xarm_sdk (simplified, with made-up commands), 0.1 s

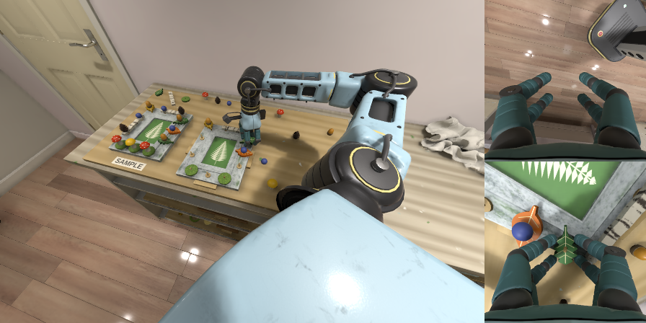R 385 -395 893, 0 0 -100, 84 -54 0, 24, tips 19 -19 131, 19 20 130, -19 22 131, -19 -21 131. L 311 400 970, 0 0 -100, -78 -63 0, 39, tips 19 27 131, 19 -28 131, -19 -28 131, -19 28 131. Base. Head -47 53. Camera 102 -54 1343, 41 -44 -80, -73 -68 0
right.set_servo_cartesian([384.6, -395.3, 892.8, -179.8, 0.2, 57.5])
right.set_gripper_position(179)
right.move_thumb(18.7, -19.4, 130.5)
right.move_index(18.6, 20.3, 130.4)
right.move_middle(-18.6, 22.0, 130.9)
right.move_ring(-18.6, -21.4, 130.9)
left.set_servo_cartesian([310.8, 400.2, 970.1, 179.9, 0.0, -51.1])
left.set_gripper_position(298)
left.move_thumb(19.0, 27.5, 131.2)
left.move_index(18.6, -27.9, 131.1)
left.move_middle(-18.6, -27.8, 131.0)
left.move_ring(-18.6, 28.1, 130.7)
base.move(0.0, 0.0, 0.0)
head.move(-47.0, 53.2)

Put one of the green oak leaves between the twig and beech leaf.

right.set_servo_cartesian([384.2, -396.1, 894.9, -179.8, 0.2, 57.5])
right.set_gripper_position(195)
right.move_thumb(18.7, -20.4, 130.5)
right.move_index(18.6, 20.8, 130.3)
right.move_middle(-18.6, 23.0, 130.8)
right.move_ring(-18.6, -22.5, 130.7)
left.set_servo_cartesian([310.8, 400.2, 970.2, 179.9, 0.0, -51.1])
left.set_gripper_position(300)
left.move_thumb(19.0, 27.7, 131.2)
left.move_index(18.6, -28.1, 131.5)
left.move_middle(-18.6, -27.4, 131.0)
left.move_ring(-18.6, 28.2, 130.6)
